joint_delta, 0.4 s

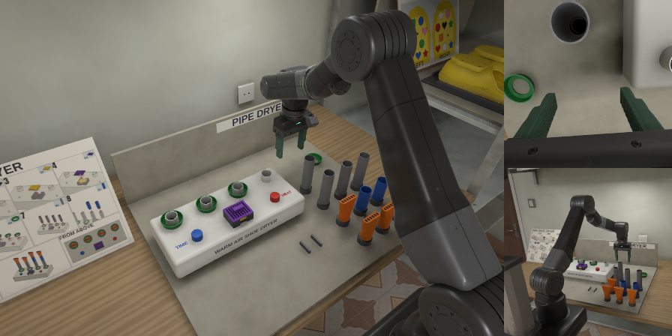R joints 8 55 60 0 65 -9, 672 -154 128, -1 1 -100, 0 100 1, 74. Torso joints 506. Base. Camera 44 415 743, 64 -43 -63, -56 -83 0

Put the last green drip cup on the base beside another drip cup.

R579574401497524422500
